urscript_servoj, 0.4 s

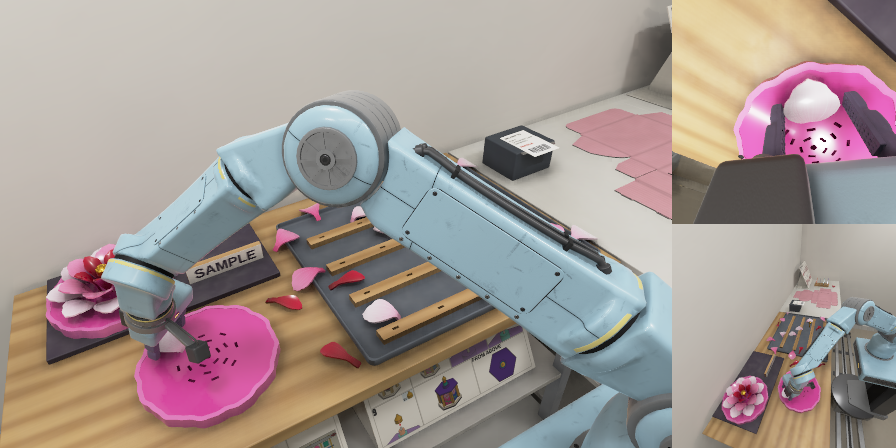R joints -34 55 18 77 -37 42 7, 551 462 42, 20 17 -96, 69 -72 2, 59. Torso joints 531. Base. Camera -27 386 615, 74 -32 -59, -45 -89 -8
servoj([-0.5896, 0.9655, 0.3095, 1.3367, -0.6422, 0.7327, 0.1137])
rq_move(47)
set_torso([0.531])
set_base([0.000, 0.000, 0.0000])

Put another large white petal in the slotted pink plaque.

servoj([-0.5851, 0.9302, 0.3175, 1.3490, -0.6385, 0.7703, 0.0944])
